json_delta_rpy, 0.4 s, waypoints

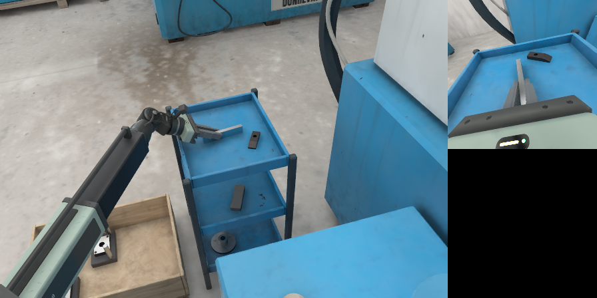R 115 -920 655, -54 -66 -53, -78 63 0, 14. Camera -498 -77 1516, 43 -61 -67, -86 -51 -8

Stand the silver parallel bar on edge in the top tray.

{"arm": {"position": {"x": -0.6, "y": -0.3, "z": -0.1}, "grip": 0.49}}
